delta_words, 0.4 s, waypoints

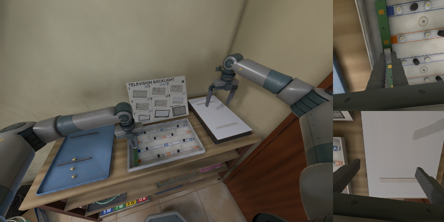R 328 436 571, 0 100 0, 99 0 14, 128. L -184 577 355, 0 100 0, 97 0 25, 13. Base. Camera 610, 0 66 75, 100 0 0

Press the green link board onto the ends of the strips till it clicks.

R near 1 L down 19 near 1 tipaway 0 close 13 B500500500
